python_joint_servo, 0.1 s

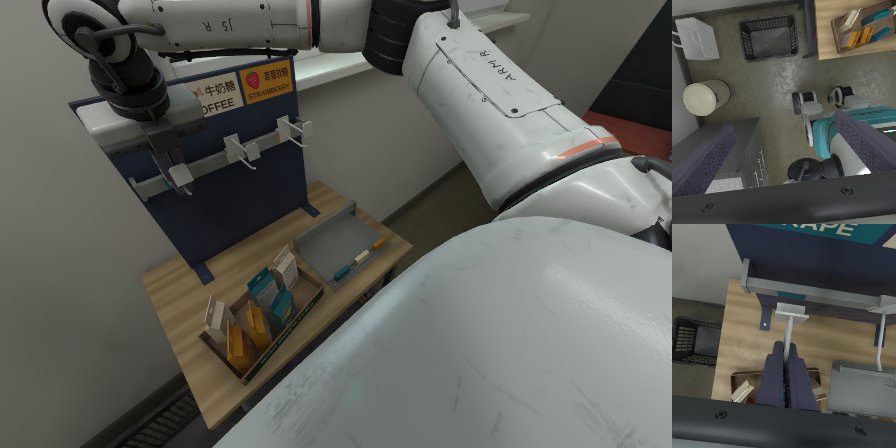R joints 110 23 -101 82 -87 80 59, 587 -105 334, 31 -1 -95, -2 -100 0, 4. L joints 8 147 35 90 -24 115 -148, 257 270 626, 0 0 -100, 0 -100 0, 128. Torso joints 390. Base. Head -44 47. Camera 128 -55 619, 50 -47 -73, -69 -72 0
right.servo_j([1.926, 0.403, -1.762, 1.427, -1.515, 1.405, 1.031])
right.gripper.move(0.004)
left.servo_j([0.144, 2.560, 0.606, 1.571, -0.416, 2.011, -2.586])
left.gripper.move(0.128)
torso.move(0.390)
base.move(0.000, 0.000, 0.000)
head.move(-0.760, 0.816)

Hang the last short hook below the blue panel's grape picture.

right.servo_j([1.923, 0.401, -1.764, 1.417, -1.522, 1.399, 1.023])
right.gripper.move(0.000)
